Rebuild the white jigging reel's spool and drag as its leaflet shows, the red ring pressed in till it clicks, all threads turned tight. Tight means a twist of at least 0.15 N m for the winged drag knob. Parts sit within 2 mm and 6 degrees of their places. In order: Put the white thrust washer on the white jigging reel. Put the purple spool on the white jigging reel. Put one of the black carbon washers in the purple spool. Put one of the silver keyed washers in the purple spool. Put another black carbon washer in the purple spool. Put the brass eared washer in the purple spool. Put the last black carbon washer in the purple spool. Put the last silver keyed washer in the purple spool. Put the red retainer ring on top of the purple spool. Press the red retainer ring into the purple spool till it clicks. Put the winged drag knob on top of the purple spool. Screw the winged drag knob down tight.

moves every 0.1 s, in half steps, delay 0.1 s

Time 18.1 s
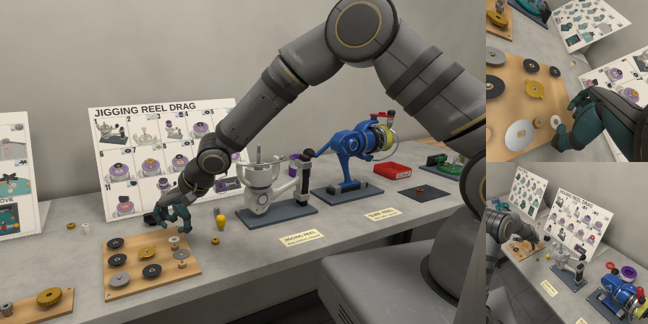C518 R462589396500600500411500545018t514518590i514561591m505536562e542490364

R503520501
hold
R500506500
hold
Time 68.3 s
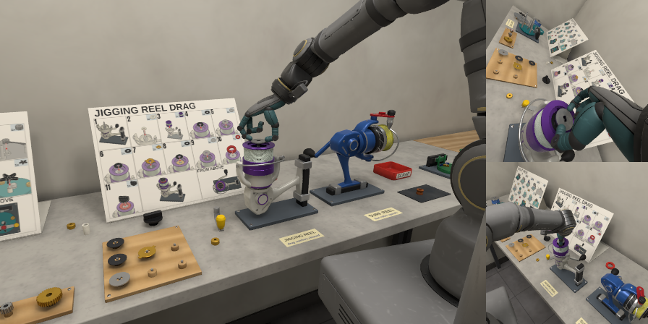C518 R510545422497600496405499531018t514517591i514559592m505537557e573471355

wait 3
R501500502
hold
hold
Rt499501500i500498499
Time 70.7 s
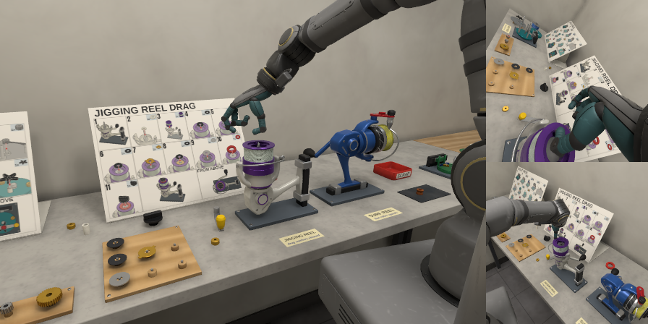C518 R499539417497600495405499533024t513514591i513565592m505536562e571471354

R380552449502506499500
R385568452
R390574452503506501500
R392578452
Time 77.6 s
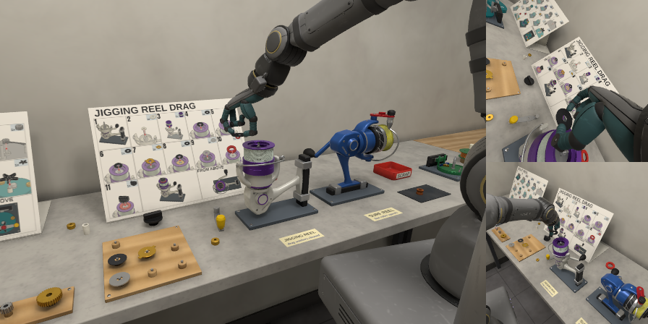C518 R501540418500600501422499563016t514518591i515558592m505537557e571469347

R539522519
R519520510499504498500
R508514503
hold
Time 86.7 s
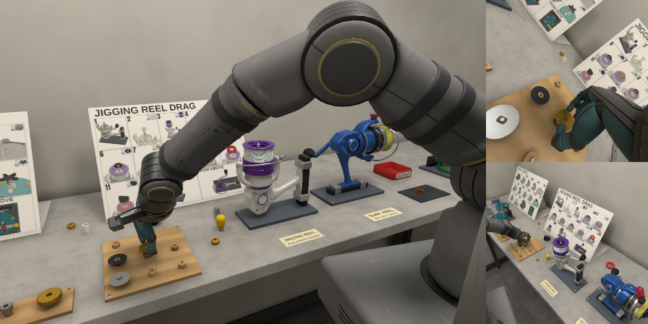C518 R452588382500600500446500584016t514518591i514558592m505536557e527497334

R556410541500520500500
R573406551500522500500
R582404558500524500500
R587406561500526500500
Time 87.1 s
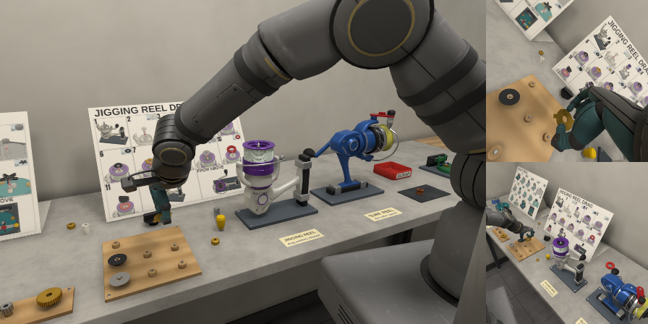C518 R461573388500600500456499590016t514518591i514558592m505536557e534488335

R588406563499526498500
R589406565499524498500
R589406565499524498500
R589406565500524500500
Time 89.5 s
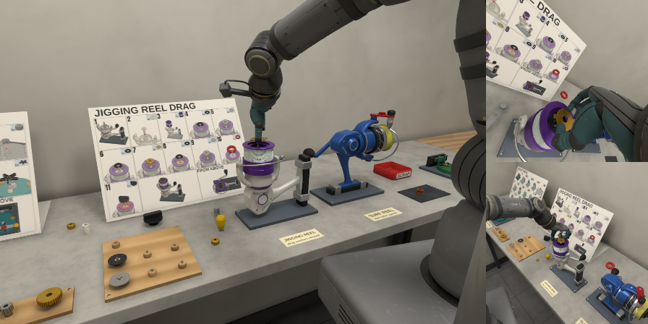C518 R509544422500600500506500600017t514518591i514558592m505537557e562471342

R503502501503498501500
R502504499505496502500
R502508499505496502500
R502510499505496502500
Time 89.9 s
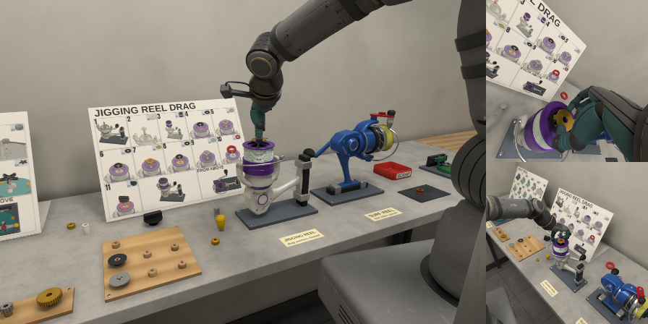C518 R510545422499600502505498600017t513518591i514558592m505537556e562471342

R503510501
R503510501
hold
hold
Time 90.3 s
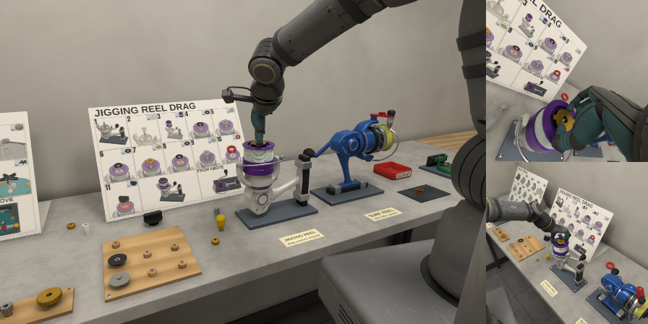C518 R510546422498600503503497600017t513518591i514558592m505537556e562471341

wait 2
Rt500501499i500498499
Rt500501500i500499500
Rt500499500i500501500
Rt500498500i500502500
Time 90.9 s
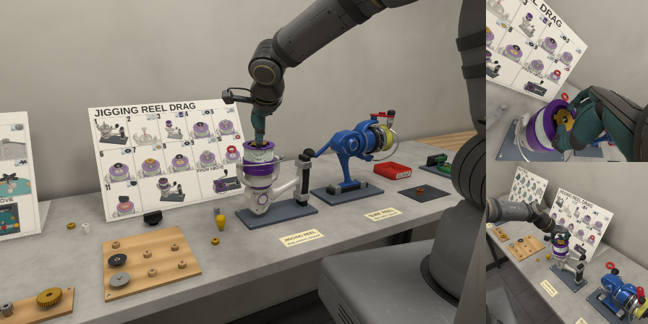C518 R510547422498600503503497600017t513518591i514558592m505537556e562471341

Rt500497500i500503500
Rt500499500i499503500m500499503
Rm500499504
Rt501501500m500500504
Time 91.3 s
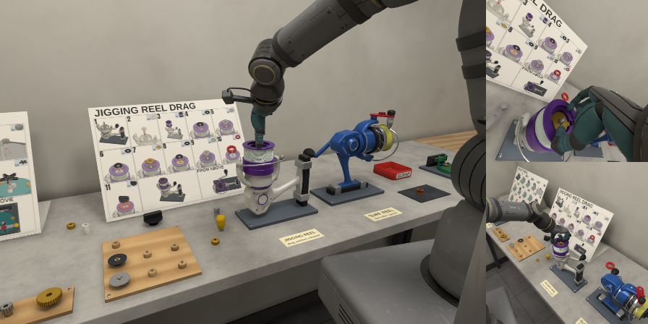C518 R510547422498600503503497600021t513516591i514561592m505537556e562471341

Rm500500503
hold
hold
R498480501500492500500t500497500i500503500m500500501
R491464493500484500500
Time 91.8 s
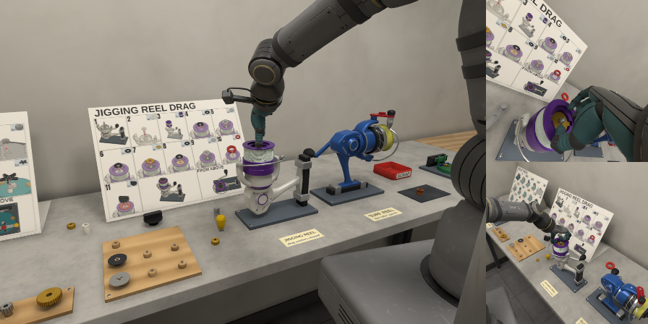C518 R510547422498600503503497600020t514516591i514562592m505536562e562471341

R460452475500476500500
R428456452500472500500
R400476433500468500500
R388500425499468498500
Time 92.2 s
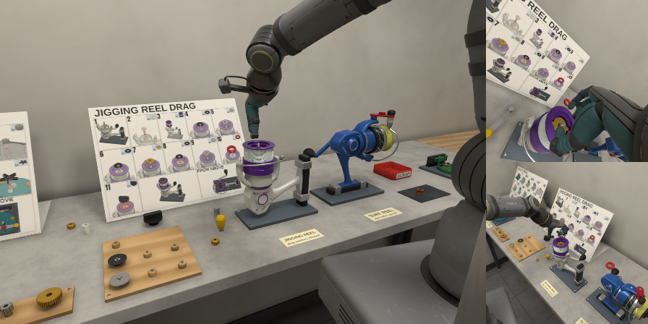C518 R504540419498600503492497600024t514514591i514565592m505536562e565470341

R388530425499468498500
R392554430497468499500
R397570432498466501500
R400576433498466501500
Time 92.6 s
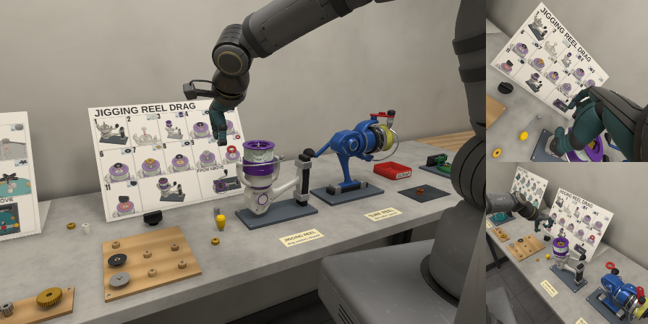C518 R488542408499600503476497597024t514513591i514565592m505536562e558472339

R401578433498466501500e431538488
R401578433498466501500
R400578435500466500500
R400578435500468500500
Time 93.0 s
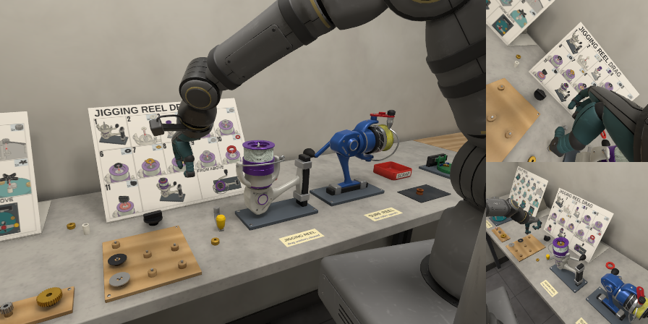C518 R468556395499600502455498589024t514513591i514565592m505536562e546478338

R400578435498468501500
R402578435498468501500
R411578440498466501500
R420576447498466501500
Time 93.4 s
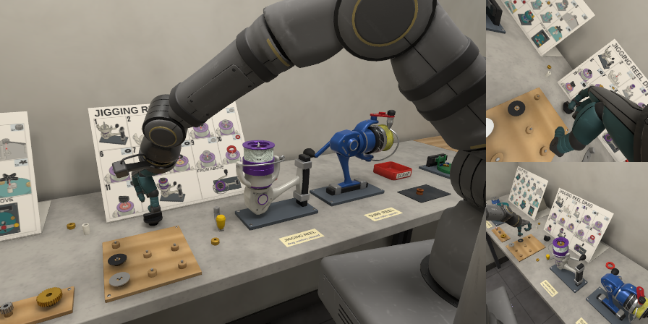C518 R453568385499600501441499581024t514513591i514565592m505536562e535488337

R440568461498466501500
R460558475498468501500
R480544488500474500500
R492530497500482500500
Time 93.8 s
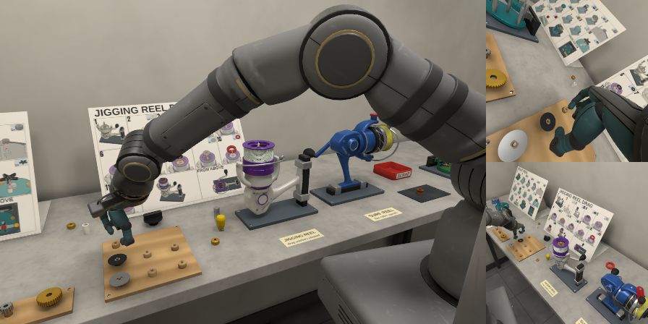C518 R440580376500600500427500568024t514513591i514565592m505536562e527497340

R498516501
hold
hold
hold
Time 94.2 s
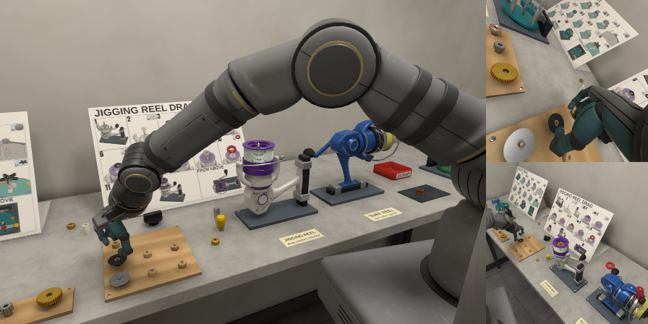C518 R438586375500600500420500560024t514513591i514565592m505536562e526499342

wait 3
R503508501
R503520501
R503528501500498500500
R503530501
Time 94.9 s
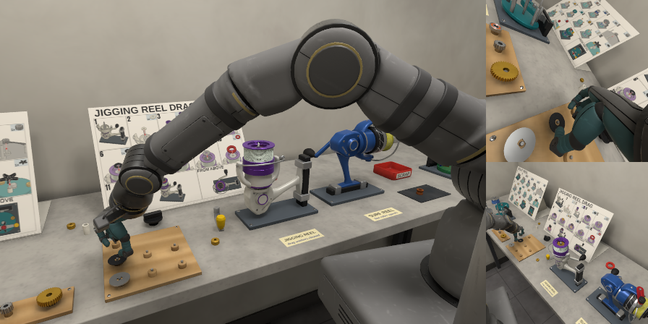C518 R439587375500600500420500560024t514513591i514565592m505536562e526500342

R503524501
R503516501
hold
hold
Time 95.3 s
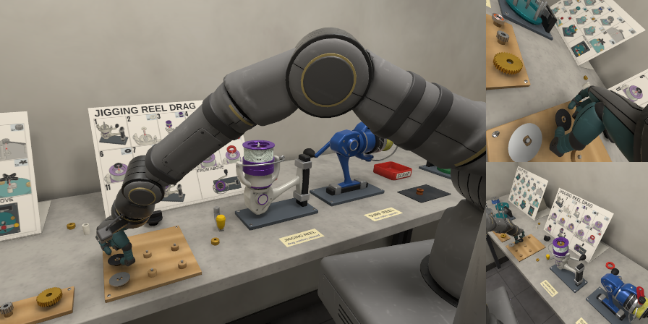C518 R439591375500600500420500559024t514513591i514565592m505536562e525502342

hold
hold
Rt500505500i500495500
hold
Ri500494500
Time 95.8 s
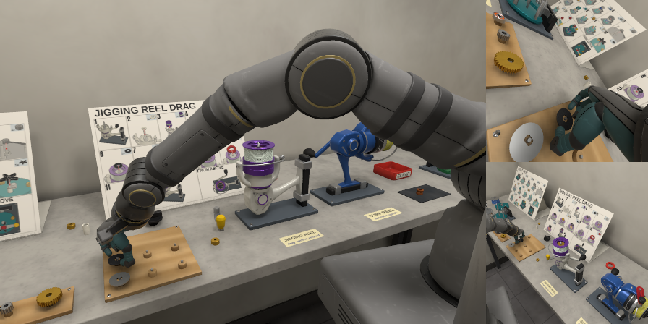C518 R439592375500600500420500559021t514516591i513562592m505536562e525502342

Ri501494500
Rt500499499i500499499
R501500502i501498498m500500499
Rt500500499i500499499m500500497
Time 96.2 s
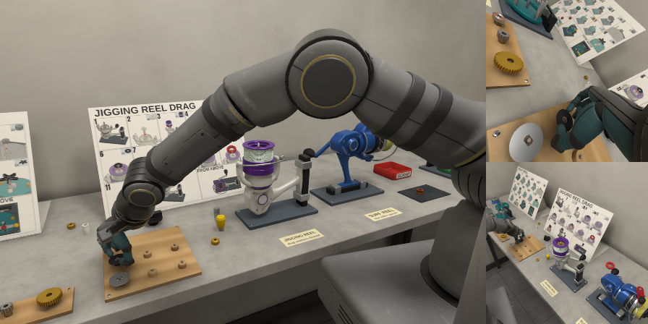C518 R439592375500600500420500559017t514517590i514558592m505536562e525502342

Rt500502500i500497500
Ri500497500m500500497
Rm500500497
hold
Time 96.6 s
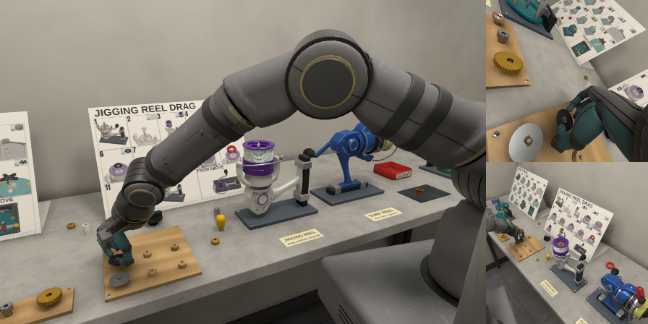C518 R439592375500600500420500559017t514518591i514558592m505537559e525503342

hold
R503490501
R503478503
R511458506
R520442514500502500500
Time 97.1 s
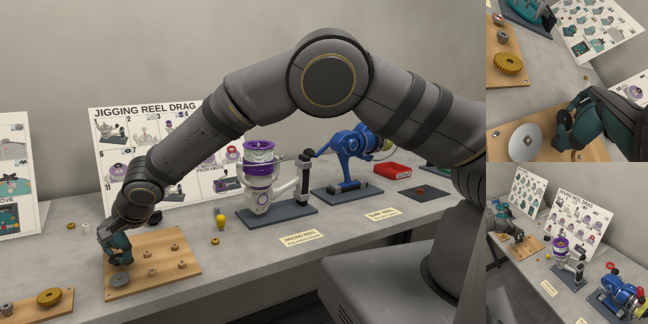C518 R439591375500600500420500559017t514518591i514558592m505537557e525502342

R543428529
R563420542500504500500
R583418554
R591418559500504500500
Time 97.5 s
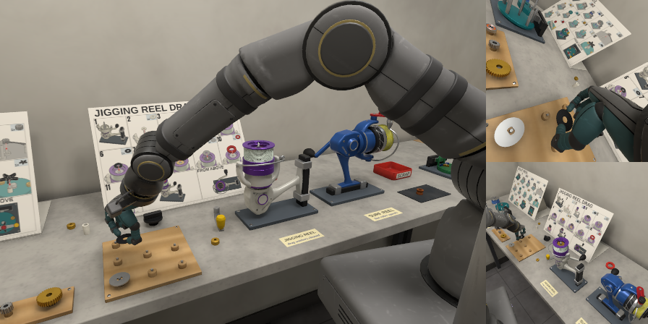C518 R443582378500600500420500560017t514518591i514558592m505537557e531493343

R597420564
R597420564
R598420565499504498500
R597422564
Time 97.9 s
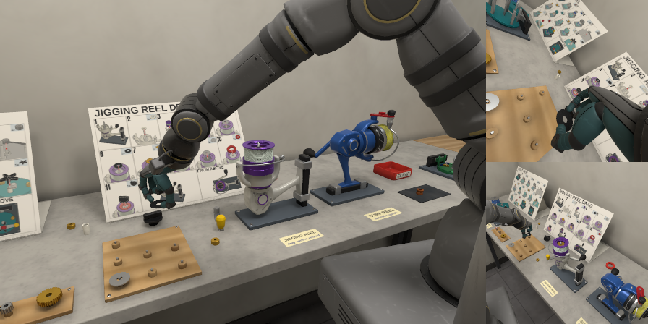C518 R460567389499600501421499562017t514518591i514558592m505537557e544481347

R597422564499504498500
R597422564
R600422565500502500500
R600426567500504500500
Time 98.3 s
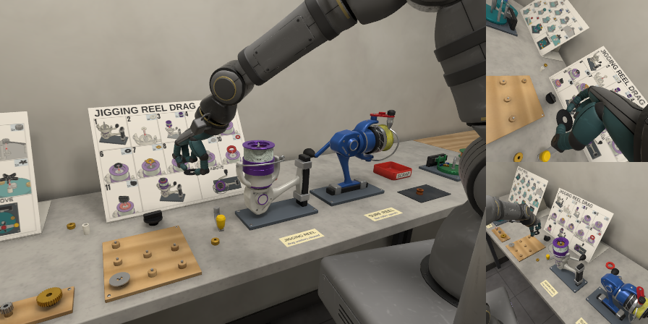C518 R476554400500600500423500563017t514518591i514558592m505537557e559473349

R603436568
R606448569
R606464569500502500500
R600482565499504498500
